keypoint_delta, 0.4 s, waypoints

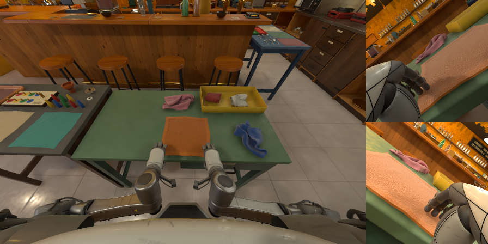R 118 612 268, 0 93 38, 1 -38 93, 84, tips 10 1 134, 25 101 136, 7 102 135, -12 102 131. L -105 612 275, 0 93 37, 0 37 -93, 84, tips 10 -1 134, 25 -101 136, 6 -102 135, -12 -102 131. Base. Head 0 50. Camera 1415, 0 77 64, 100 0 0

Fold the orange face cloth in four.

R500503501500498503500503495t500500500i500500500m500499500r500500500 L500502502500498502500502494t500499500i500501500m500500500r500500500 B500500500
